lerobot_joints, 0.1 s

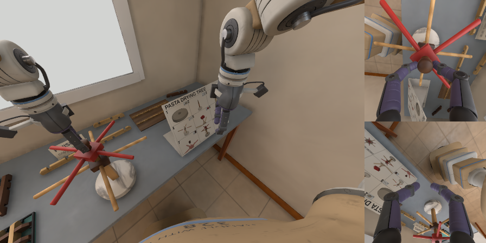R joints 148 26 -120 122 -61 42 26, 310 -205 336, 0 0 -100, -92 39 0, 22, tips 0 -20 146, 0 19 147. L joints 138 19 -128 103 -60 38 21, 389 208 299, 0 0 -100, 85 53 0, 27, tips 0 22 146, 0 -22 146. Torso joints 522. Base. Camera 97 -24 614, 67 -21 -71, -29 -96 0
{"right_j1.pos": 148.3, "right_j2.pos": 25.6, "right_j3.pos": -120.3, "right_j4.pos": 121.8, "right_j5.pos": -60.9, "right_j6.pos": 41.8, "right_j7.pos": 26.2, "right_grip.pos": 17, "right_thumb_x.pos": 0.0, "right_thumb_y.pos": -19.6, "right_thumb_z.pos": 146.0, "right_index_x.pos": 0.0, "right_index_y.pos": 18.9, "right_index_z.pos": 146.7, "left_j1.pos": 138.1, "left_j2.pos": 18.9, "left_j3.pos": -128.3, "left_j4.pos": 103.5, "left_j5.pos": -60.3, "left_j6.pos": 38.2, "left_j7.pos": 21.4, "left_grip.pos": 21, "left_thumb_x.pos": 0.0, "left_thumb_y.pos": 21.8, "left_thumb_z.pos": 145.6, "left_index_x.pos": 0.0, "left_index_y.pos": -21.7, "left_index_z.pos": 146.3, "t1.pos": 522.5, "forward.pos": 0.0, "left.pos": 0.0, "turn_left.pos": 0.0}

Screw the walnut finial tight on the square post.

{"right_j1.pos": 148.4, "right_j2.pos": 25.6, "right_j3.pos": -120.3, "right_j4.pos": 121.7, "right_j5.pos": -60.9, "right_j6.pos": 41.9, "right_j7.pos": 26.2, "right_grip.pos": 17, "right_thumb_x.pos": 0.0, "right_thumb_y.pos": -20.0, "right_thumb_z.pos": 146.0, "right_index_x.pos": 0.0, "right_index_y.pos": 19.0, "right_index_z.pos": 146.6, "left_j1.pos": 138.0, "left_j2.pos": 19.0, "left_j3.pos": -127.9, "left_j4.pos": 103.4, "left_j5.pos": -60.8, "left_j6.pos": 38.3, "left_j7.pos": -7.1, "left_grip.pos": 9, "left_thumb_x.pos": 0.0, "left_thumb_y.pos": 3.0, "left_thumb_z.pos": 138.2, "left_index_x.pos": 0.0, "left_index_y.pos": 7.0, "left_index_z.pos": 134.3, "t1.pos": 521.8, "forward.pos": -0.1, "left.pos": 0.1, "turn_left.pos": 0.0}
